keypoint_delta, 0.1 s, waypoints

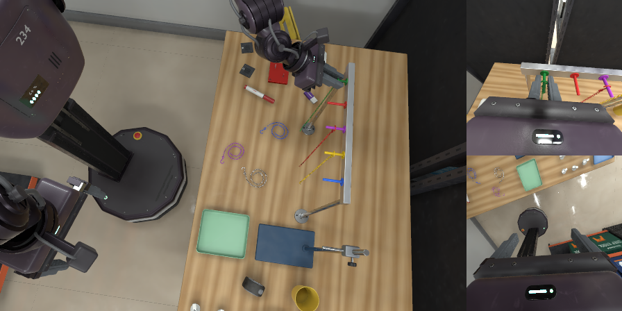R -243 509 24, 0 100 0, -37 0 -93, 110. L 274 683 396, 86 50 -13, -15 0 -99, 13. Base. Camera 1873, 1 96 28, 100 -1 0

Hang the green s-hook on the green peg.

R499500500501500499501500499 L500499500496502483501502517 B500500500
